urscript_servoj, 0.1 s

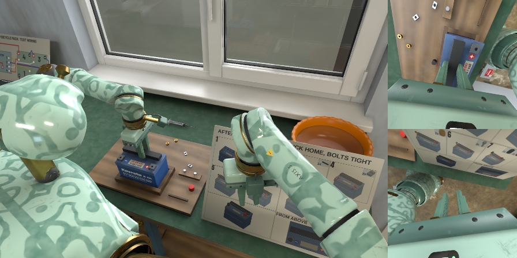R joints 129 64 -91 129 -112 123 -16, 402 -263 228, 0 -1 -100, 63 -77 1, 21. L joints 116 40 -97 123 -115 103 -25, 433 136 135, 0 0 -100, -97 -25 0, 22. Torso joints 197. Base. Camera 56 -415 772, 57 49 -66, 60 -80 -8
servoj([2.2571, 1.1168, -1.5950, 2.2466, -1.9536, 2.1534, -0.2784]) # right
rq_move(206) # right
servoj([2.0298, 0.6924, -1.6878, 2.1506, -2.0056, 1.8028, -0.4376]) # left
rq_move(205) # left
set_torso([0.197])
set_base([0.000, 0.000, 0.0000])

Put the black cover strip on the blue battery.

servoj([2.0265, 0.6917, -1.6891, 2.1521, -2.0081, 1.8000, -0.4345]) # left
rq_move(255) # left
set_base([0.000, 0.000, -0.0001])
